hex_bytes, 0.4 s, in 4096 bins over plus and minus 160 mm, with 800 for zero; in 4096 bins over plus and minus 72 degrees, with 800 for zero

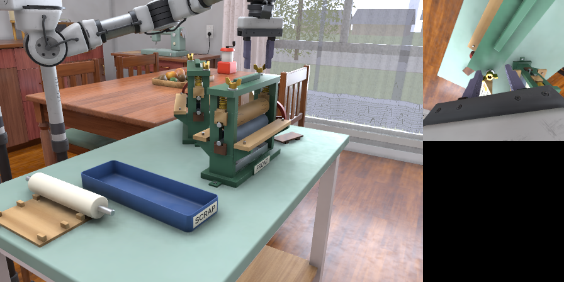R 128 120 984, 0 100 0, -97 0 -26, 51. Base. Camera 1229, 0 33 94, 100 -1 0

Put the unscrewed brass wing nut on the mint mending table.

76177E8667F68017838A7800800800
